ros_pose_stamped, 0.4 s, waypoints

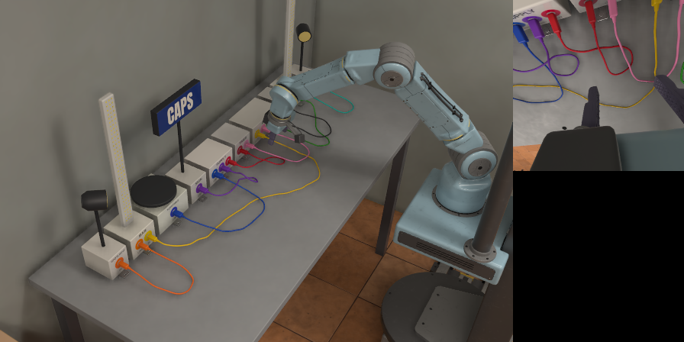R 615 213 134, 23 0 -97, 0 -100 0, 72. Base. Camera -159 1543 1286, 41 -65 -64, -84 -54 1
pose: {position: {x: 0.6151, y: 0.2129, z: 0.1340}, orientation: {x: -0.993, y: 0.000, z: -0.115, w: 0.001}}
gripper: {position: 0.0720}
base: {forward: 0.0000, left: 0.0000, turn_left: 0.000}

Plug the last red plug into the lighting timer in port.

finished: true
